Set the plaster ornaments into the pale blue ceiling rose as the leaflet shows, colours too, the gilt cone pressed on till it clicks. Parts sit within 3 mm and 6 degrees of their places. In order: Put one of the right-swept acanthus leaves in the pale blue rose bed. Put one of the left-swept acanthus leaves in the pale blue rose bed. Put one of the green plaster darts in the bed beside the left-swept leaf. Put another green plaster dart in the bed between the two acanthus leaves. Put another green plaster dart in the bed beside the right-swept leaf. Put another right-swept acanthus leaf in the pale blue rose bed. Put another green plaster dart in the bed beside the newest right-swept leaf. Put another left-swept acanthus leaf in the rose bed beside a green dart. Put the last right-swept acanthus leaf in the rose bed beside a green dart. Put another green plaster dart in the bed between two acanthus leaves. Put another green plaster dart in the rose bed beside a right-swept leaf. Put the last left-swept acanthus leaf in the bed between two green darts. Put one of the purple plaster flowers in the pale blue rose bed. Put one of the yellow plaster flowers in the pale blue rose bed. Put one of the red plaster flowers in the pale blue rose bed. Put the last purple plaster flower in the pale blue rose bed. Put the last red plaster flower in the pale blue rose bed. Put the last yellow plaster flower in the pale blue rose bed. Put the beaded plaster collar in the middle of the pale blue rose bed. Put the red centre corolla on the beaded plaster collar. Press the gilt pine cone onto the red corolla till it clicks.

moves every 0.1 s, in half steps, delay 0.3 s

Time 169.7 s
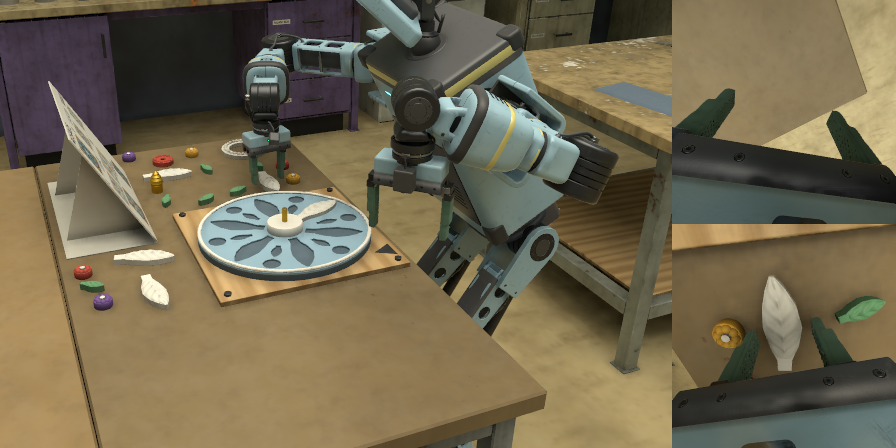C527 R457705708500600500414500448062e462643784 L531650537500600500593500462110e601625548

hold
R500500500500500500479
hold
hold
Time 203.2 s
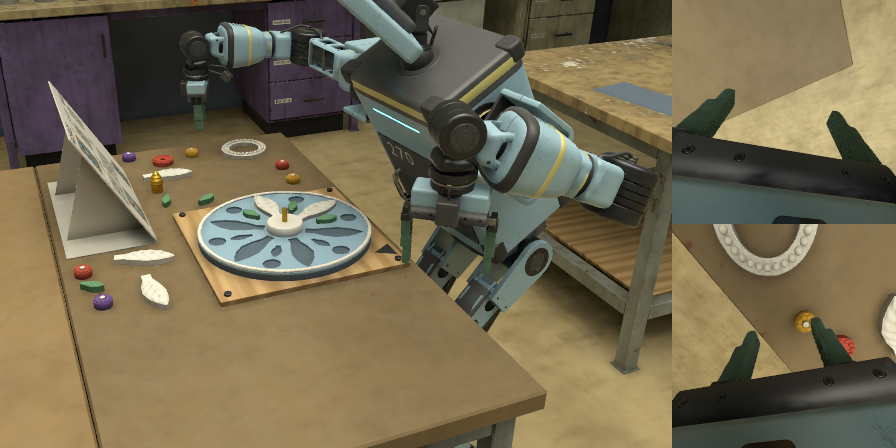C527 R405688761500600500507500400062e480638788 L545650506500600500597500476110e611626529

B521521523
B515514516
B508508509
hold
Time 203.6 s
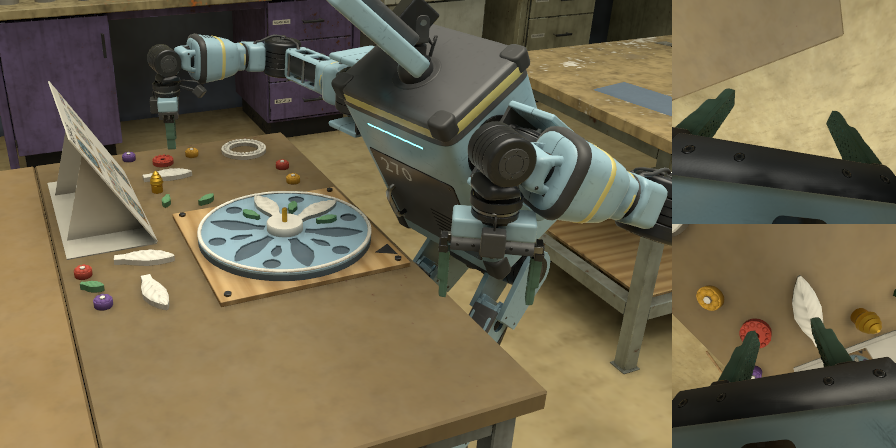C527 R393688727500600500517500401062e465638760 L556650486500600500599500485110e620626515

hold
hold
hold
hold
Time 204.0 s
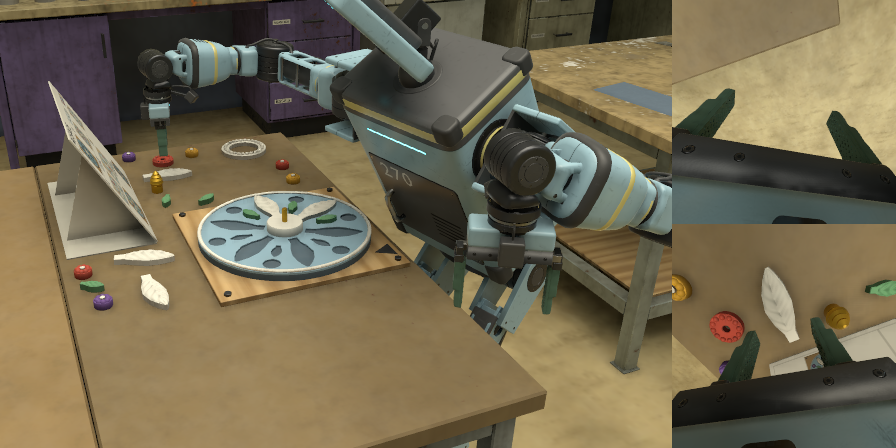C527 R391688719500600500519500402062e460638750 L560650482500600500599500487110e624626511

hold
hold
hold
R501528504
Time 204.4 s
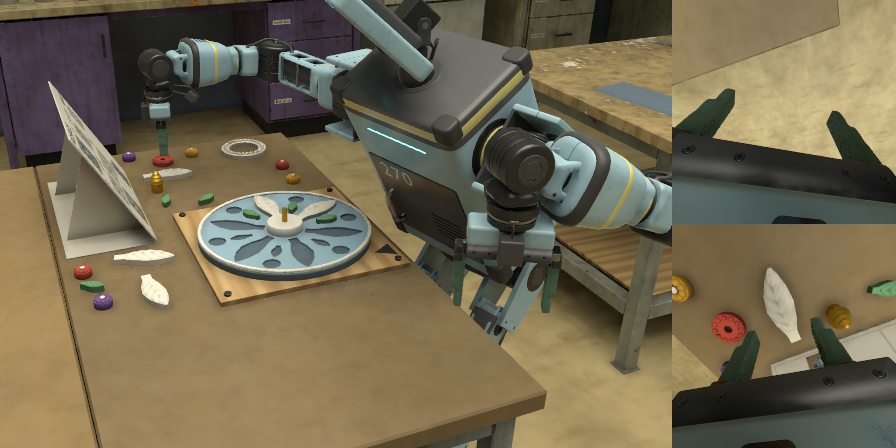C527 R391688719500600500519500402062e461638751 L560650482500600500599500487110e624626511

R503558508
R505568507
R502564506
R501546502500498500500
R500528500
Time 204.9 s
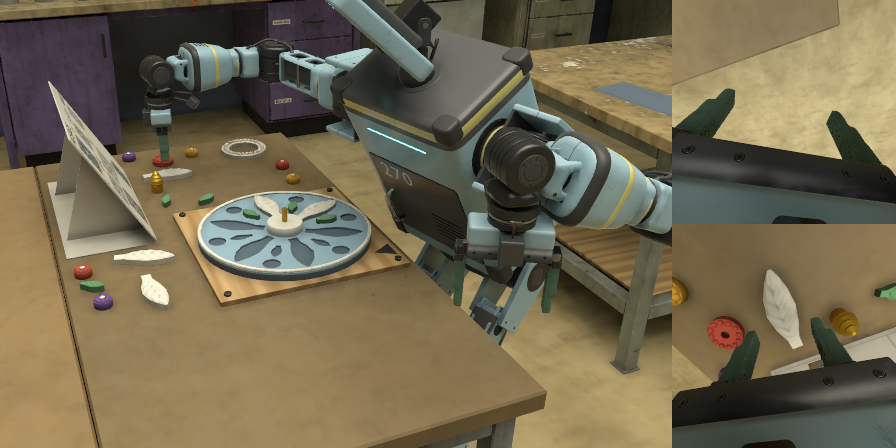C527 R391694720500600500519500402062e461638751 L560650482500600500599500487110e624626511

R500514500
R500508500
hold
hold
